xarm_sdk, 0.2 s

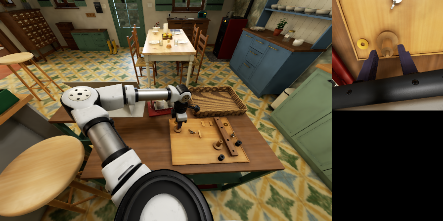R 640 -93 76, 0 0 -100, -99 -13 0, 38. Base. Camera 250 -3 608, 68 -3 -73, -4 -100 0
arm.set_servo_cartesian([640.1, -92.9, 76.1, 179.9, -0.1, -82.6])
arm.set_gripper_position(294)
base.move(0.0, 0.0, 0.0)

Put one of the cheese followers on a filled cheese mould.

arm.set_servo_cartesian([640.1, -92.9, 60.1, 179.9, 0.0, -83.1])
arm.set_gripper_position(0)
base.move(-0.1, 0.0, 0.0)
